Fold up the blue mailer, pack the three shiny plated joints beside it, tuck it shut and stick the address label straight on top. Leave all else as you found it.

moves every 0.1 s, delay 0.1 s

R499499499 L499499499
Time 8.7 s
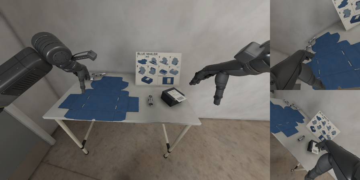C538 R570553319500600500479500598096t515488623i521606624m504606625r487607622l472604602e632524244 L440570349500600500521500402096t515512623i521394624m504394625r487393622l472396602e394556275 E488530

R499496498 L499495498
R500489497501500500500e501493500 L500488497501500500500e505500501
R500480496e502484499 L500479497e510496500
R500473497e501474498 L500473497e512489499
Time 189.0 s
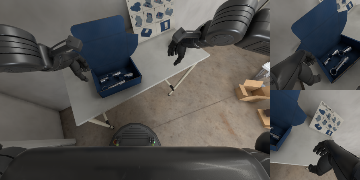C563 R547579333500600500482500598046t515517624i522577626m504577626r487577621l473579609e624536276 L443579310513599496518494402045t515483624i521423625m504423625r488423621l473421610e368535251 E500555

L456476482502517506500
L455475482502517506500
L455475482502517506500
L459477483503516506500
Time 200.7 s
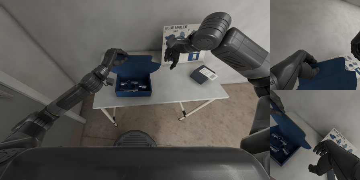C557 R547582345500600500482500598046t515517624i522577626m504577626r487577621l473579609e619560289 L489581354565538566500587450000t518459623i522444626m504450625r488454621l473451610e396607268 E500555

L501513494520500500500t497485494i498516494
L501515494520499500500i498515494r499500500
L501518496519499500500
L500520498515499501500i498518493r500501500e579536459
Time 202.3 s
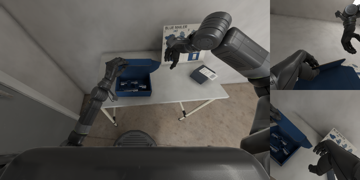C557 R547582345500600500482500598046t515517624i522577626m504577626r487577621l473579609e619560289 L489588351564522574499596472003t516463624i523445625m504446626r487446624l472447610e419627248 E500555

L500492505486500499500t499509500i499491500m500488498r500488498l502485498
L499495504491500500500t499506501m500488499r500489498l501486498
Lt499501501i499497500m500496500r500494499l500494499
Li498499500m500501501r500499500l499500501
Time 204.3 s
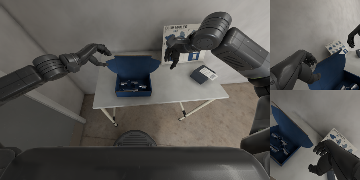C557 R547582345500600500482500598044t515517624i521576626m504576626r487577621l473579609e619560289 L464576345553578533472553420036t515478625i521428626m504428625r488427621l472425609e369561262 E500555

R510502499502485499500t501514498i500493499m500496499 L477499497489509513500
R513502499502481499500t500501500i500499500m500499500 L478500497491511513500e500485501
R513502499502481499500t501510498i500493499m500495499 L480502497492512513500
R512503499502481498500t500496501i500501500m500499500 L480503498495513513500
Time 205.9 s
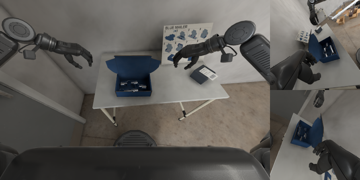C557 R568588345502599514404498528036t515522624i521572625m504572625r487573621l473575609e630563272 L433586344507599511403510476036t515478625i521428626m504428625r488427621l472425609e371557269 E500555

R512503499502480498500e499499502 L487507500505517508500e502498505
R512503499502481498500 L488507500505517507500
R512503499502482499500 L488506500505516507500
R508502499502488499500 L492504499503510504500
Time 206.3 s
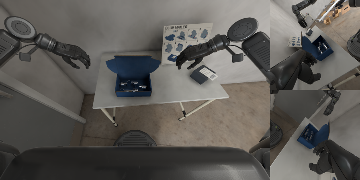C557 R572589345500599516400499504036t515522624i521572625m504572625r487573621l473575609e629563274 L428589344501599516400502497036t515478625i521428626m504428625r488427621l472425609e372557271 E500555

hold
hold
hold
R496500504504494502500 L504500504504505499500
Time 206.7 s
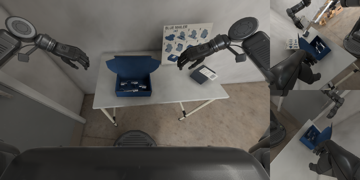C557 R573590345500598517400500500036t515522624i521572625m504572625r487573621l473575609e629563274 L427589344501599517400501500036t515478625i521428626m504428625r488427621l472425609e372557271 E500555

R492501509507488504500 L507501508508511497500
R490501512509485505500 L509502511510515495500
R491501512510485505500 L509502511510515495500
R490501511510484506500 L509502510510515495500
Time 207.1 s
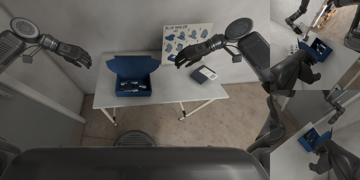C557 R569590349490595528402495481036t515522624i521572625m504572625r487573621l473575609e626566277 L431590349510595528402505519036t515478625i521428626m504428625r488427621l472425609e374559274 E500555

R491502511510484505500 L508501510510514495500
R491502511510484505500 L508502510510514495500
R491502511510485505500 L508502511511514495500
R491501511510485505500 L509502510510515495500
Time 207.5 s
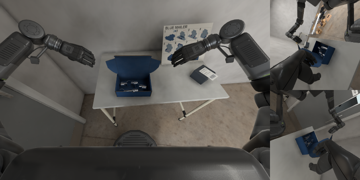C557 R564591355475590537409492458036t515522624i521572625m504572625r487573621l473575609e622570282 L435591354524589538408508539036t515478625i521428626m504428625r488427621l472425609e377562278 E500555

R491501512510485505500 L509502510510515496500
R491501512510485505500 L509501511510514496500
R491502512509484505500 L508502511510514495500e510504513
R491502512510484505500 L508502511510515495500
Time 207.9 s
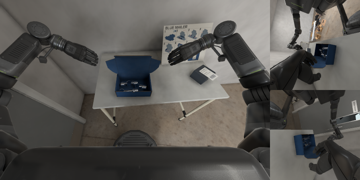C557 R560592360460582541421493438036t515522624i521572625m504572625r487573621l473575609e617572288 L439592359538581544419507558036t515478625i521428626m504428625r488427621l472425609e381565283 E500555

R490501512510485505500 L508502511510515495500
R491502512510485505500 L509502511510514495500
R491502513510485505500 L509502511510514496500
R491502513510485505500e480496519 L509502511510514496500
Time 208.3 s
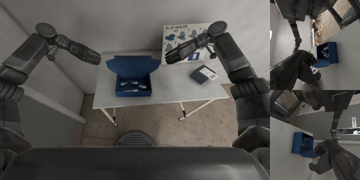C557 R555593366445572542438497422036t515522624i521572625m504572625r487573621l473575609e609574295 L443593364553572545434502575036t515478625i521428626m504428625r488427621l472425609e387567290 E500555

R490502512509486504500 L510503511510513496500
R483508507506491503500 L516508507506509497500
R475514501 L524513503
R471517498 L529516500
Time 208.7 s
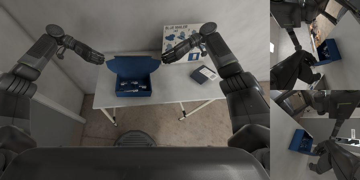C557 R547597369436566540449502414036t515522624i521572625m504572625r487573621l473575609e602575299 L451597367562565543444498583036t515478625i521428626m504428625r488427621l472425609e393570295 E500555

R472515497 L529515499
R482510498 L518510499
hold
L500499499
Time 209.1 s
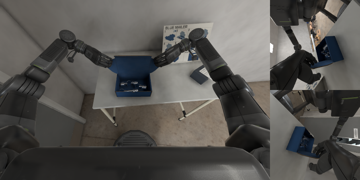C557 R540601369436566540448502414036t515522624i521572625m504572625r487573621l473575609e600578300 L457601368562566544444498583036t515478625i521428626m504428625r488427621l472425609e396573296 E500555

hold
hold
hold
R501499499
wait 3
Rt500505500i500496500m500496500r500496500l500496500 Lt500493500i500507500m500505500r500505500l500504500
hold
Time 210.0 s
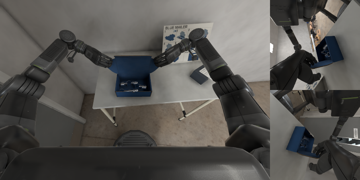C557 R541601369436566540448502414034t515523624i521571625m504572625r487572621l473574609e600578300 L457601368562566544444498583033t515477625i521429626m504429625r488428621l472426609e396573296 E500555

Rt500505500i500496500m500495500r500496500l500496500 Lt500493500i500508500m500505500r500505500l500505500
Rt500504500i500496500m500496500r500496500l500495500 Lt500494500i500507500m500505500r500505500l500505500
Rt500504500i500496500m500496500r500496500l500495500 Li500507499m500505500r500505500l500505500
Rt499504500i500496500m500495500r500496500l500495500 Lt500495500i500508499m500505500r500505500l500505500
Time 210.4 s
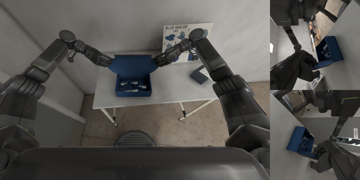C557 R541601369436566540448502414021t516530624i521565625m504565625r487566621l472567609e600578300 L457601368562566544444498583014t515468625i521441625m504437625r488435622l473434609e396573296 E500555

Rt499504500i500496500m500495500r500496500l500495500 Lt500495500i500506500m500505500r500505500l500506500
Rt500504500i500496500m500495500r500496500l500494500 Lt500495500i500505500m500505500r500505500l500506500
Rt500504500i500496500m500495500r500496500l500494500 Lt500500499i500506500m500505500r500500499l500506500
Rt500505500i500495500m500495500r500496500l500494500 Lm500505500r500499499l500506500
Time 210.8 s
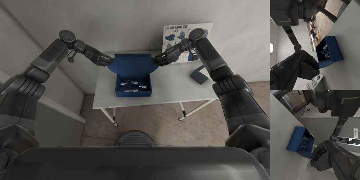C557 R541601369436566540448502414011t515534625i521560625m504558625r487562622l472560610e600578300 L457601368562566543444498583007t515466625i521447626m504442626r487438621l472441610e396573296 E500555

Rt500500499i500495500m500495500r501500500l500494500 Lt501494498i500502499m500501499r500501500l500507500
Rt500499500i500495500m500499500l500494500 Lt501487497i500503498m500501499r500501500
Ri500495500r500501500 Lt502483495i500505497m500502498
Ri500495500m500501500 Li500507497m500504498r500502499
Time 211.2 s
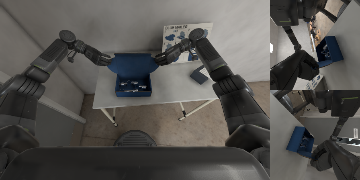C557 R541601369436566540448502414008t515533625i521554626m504557626r488562622l472553610e600578300 L457601368562566543444498583003t515462624i521447625m504441626r487438622l473447610e396573296 E500555

Rt501504499i500499499m500498499l501499500 Li499508496m500505497
Rt501511497i500497498m500496499r500499500 Lt501488496i499509496
Rt501515495i500495497m500494498r500498499l500498500
Rt501514495m500493497 Li499508497
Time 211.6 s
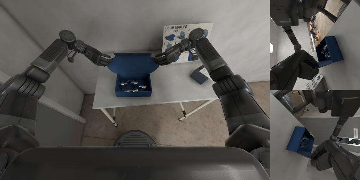C557 R541601369436566540449502414003t515537624i521551624m504557626r487561621l473552610e600578300 L457601368562566543444498583002t515462624i521448625m504442625r487439621l473447610e396573296 E500555

Rt501512496i499495498
Rm501492497
hold
hold
R499499494501507500500 L502499494501494500500e488500489
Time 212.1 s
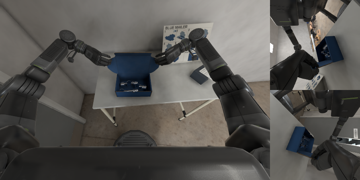C557 R541601369436566540448502415002t515537624i520551624m504556626r487560621l472551610e600578300 L457601368561566544443498582002t515461624i520447625m504442624r487439621l473447610e396573296 E500555

R498500488502513500500 L503500489502488500500e478502479
R498500484502517500500 L504500485502485499500
R497500485502517501500e526508473 L504500486502484499500
R497501487502517501500 L504500488502484499500
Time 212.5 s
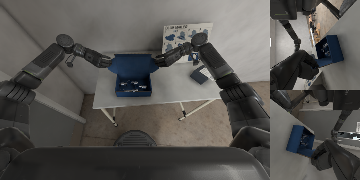C557 R540601364447564556430504429002t515537624i520551624m504556626r487560621l472551610e610582290 L458601363551564558427496568002t514462624i520448625m504442624r487439621l473447610e387574287 E500555

R497501487501517501500 L504500488502485499500
R495500486500516502500 L506500486501486498500
R493500485499515503500 L508500486500486498500
R492500485499513503500 L509500486499487497500
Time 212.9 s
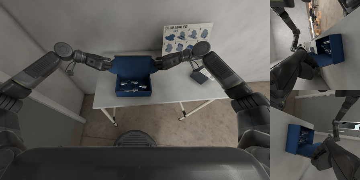C557 R538601360458563565417502444001t514537624i520550624m504556626r487560621l472551610e617583281 L460601359541562567416497554001t514462624i520448625m504443624r487439621l473447610e380574278 E500555

R491500486499513503500 L510500486499487497500
R490501487499513504500 L511500487499487496500t502488496m501502500
R489501488499512505500 L512500489499488495500
R488500489499512505500 L513501490499488495500e495495494
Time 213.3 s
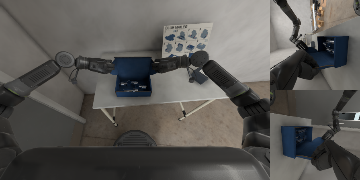C557 R535602355467562571408497460000t515537624i520550624m504554625r487560621l472551610e621584276 L464602355531562572407502538000t515461624i520448625m504444624r487440621l473447610e377573273 E500555

R488501490499512505500 L513501490499488495500
R487501491499512506500 L514501491499488494500
R487501493499512506500 L514501493499488494500
R487501493498512507500 L513501494498488494500
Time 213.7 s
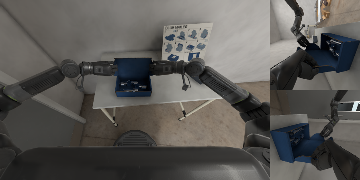C557 R530603352475561575403489477000t515538623i520551624m504553625r487560621l472551610e621586273 L469603352523561576403510521000t515461624i520448625m505445624r487440621l473447610e376572272 E500555

R488502492499510507500e497509495 L512502493499490493500t501490497
R492509485505504508500e504509483 L508509486505495493500
R497517478511498507500t501510497i500493498m500497498e511505473 L504517478511501493500
R501521478512495506500 L500520478512505495500
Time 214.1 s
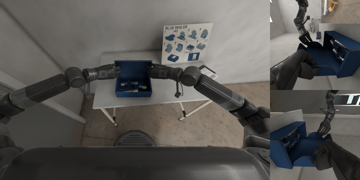C557 R526607346473552581404480481000t515538623i521552625m504553624r487560621l472551610e623589267 L472607346524552582403520516000t514460624i520447625m505445624r487440621l473447610e375577267 E500555

R501518484510495504500 L499517484511505496500
R501514491507496503500 L499514491508504498500
R501512493506497502500 L500512494506503498500
R501509495505497501500 L500509496505503499500
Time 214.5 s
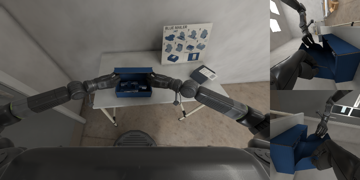C557 R526611342467542585406478474000t514538623i521552625m504553624r487560621l472551610e626586263 L472611342530542586405522523000t514460624i520447625m505445624r487440621l473447610e373577264 E500555

R501511495505497500500 L500511495505503499500t502491497i500510496m500502499
R501513495505496501500 L499513496506504500500
R502516495506494501500 L498516495506505500500
R503518495506493501500 L498518495506506500500
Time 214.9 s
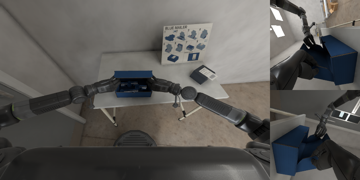C557 R527615340462534586408480467000t513538624i521552625m504553624r487560621l471551610e624595256 L472615340536533587407521530000t514461624i521448625m505445624r487440621l472447610e373575265 E500555

R503518496505494501500 L498518496505506501500
R502513499502496500500t504511496i499493496m500498499l502499499 L499513499502504501500t504489496i499508496m500501499
hold
Lt505487496i499507497l502501499
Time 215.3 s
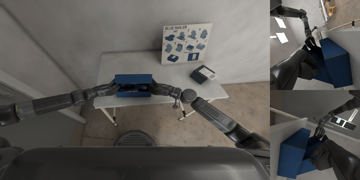C557 R527619339457528586410482461000t513537624i520551624m504553624r487560621l470552609e619603250 L472619338541527587409519537001t513463624i521449624m505445623r487440621l471447610e373574266 E500555

R500504503498500500500t506512497l503498500 L500504503
hold
R500503502
hold
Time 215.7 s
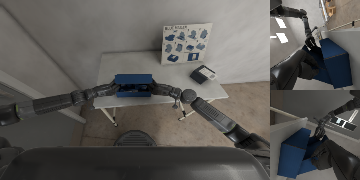C557 R527619339457527586410482461000t513537624i520551624m504553624r487560621l471552610e619604249 L472619338541527587409519537001t513462624i521448625m505445623r487440621l471447609e373574266 E500555

Rt504508497i500495498m500499500l502499499 Lt506488496l503502500
R501503501t501502499i500499499m500499500l501500500
R501503500497499499500t500499500i500501500m500501500r500501500l500501500
R501502500t500499500i500501500m500502500r500502500l500501500
R501501500m500501500r500501500l501501500
R502501499499499499500t501500500i500501500m500501500r500502500l501501500
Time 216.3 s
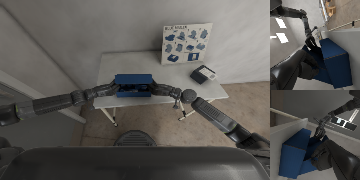C557 R528620338457529586410482461004t512534624i520552624m504554625r487561621l470553610e620603249 L472619338541527587409519537001t514462624i521448625m505445624r487440621l472447610e373574266 E500555

R502501495499498499500t501496500i500506500m500505500r500505500l501505500
R504504481500496497500t502495500i500508501m500507500l501510500e510489492
R510507471500495495500t502496500i500508501m500507501r500503501l501509500e516484483
R526506477t502500500i501505501r500499501l501506500 Lt506488496l504502499
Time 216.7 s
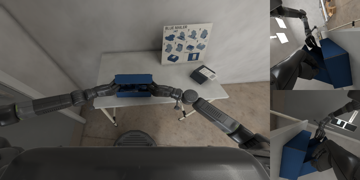C557 R529621332455531584411485457015t514530624i520559625m504560625r487566621l471560610e624599245 L472619338542527587409519537001t514462624i521448625m505445624r487440621l471447610e373574266 E500555

R536500490498500498500t501499500i501504500m500504500r500500501l501506499
R528492503493504499500t501494500i500509500m500508500r500506500l501508500
R512485510487507499500t500488500i500513500m500513500r500511500l501512500
R503481514483509500500t500484500i500516500m500516500r500512500l500516500
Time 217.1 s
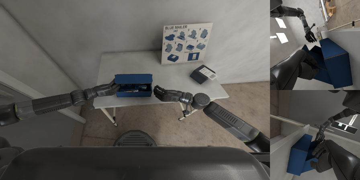C557 R540620329457538582410485460027t515526624i521568625m504568625r487569622l472569610e629590242 L471619338541527587409519537001t514462624i521448625m505445624r487440621l472447609e373574266 E500555

R501481514482510500500r500510500
R501481513483510500500
R501481512483510500500t500498500
R500481512483511501500
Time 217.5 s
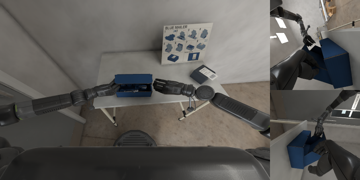C557 R541613333468557576405478477054t515512624i521581625m504581625r487581622l472583609e634575253 L472619338541527587409519537001t514462624i521448625m505445624r487440621l472447609e373574266 E500555

R499481512483512502500
R497481511484512502500
R495481510485513502500
R494481509486514503500
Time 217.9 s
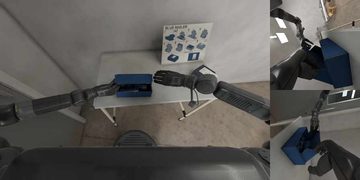C557 R540605338480574564404473501054t515512624i521581625m504582625r487581622l472583609e633573260 L472619338541527587409519537001t514462624i521448625m505445624r487440621l472447609e373574266 E500555

R494481508486515504500
R492482507487515504500 Ll505502499
R490482507487515504500
R489483506488515504500
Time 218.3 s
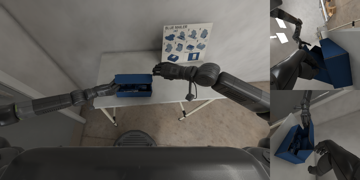C557 R537598340488585552408471527054t515512624i521581625m504582625r487582622l472583609e629576267 L472619338541527587409519537001t514462624i521448625m505445624r487440621l472447609e373574266 E500555

R488483505489516504500
R486484504490516504500
R485485503490517504500
R484486503491517505500
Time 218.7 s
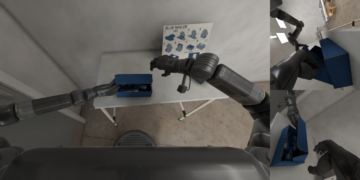C557 R533592341493590543417471548054t515512624i521581625m504582625r487582622l472583609e621580278 L472619338541527587409519537001t514462624i521448625m505445624r487440621l472447609e373574266 E500555

R483487502491517505500
R481489501492517505500
R480491501492517505500
R478493500493517506500
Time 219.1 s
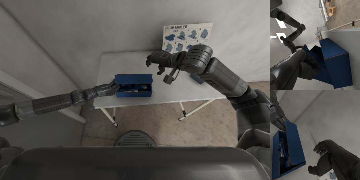C557 R524587341496595531436474572054t515512624i521581625m504582625r487582622l472583609e610582290 L472619338542527587409519537001t514462624i521448625m505445624r487440621l472447609e373574266 E500555

R476494499494517506500
R472497497495518506500
R470499497496518506500
R469501496496518506500
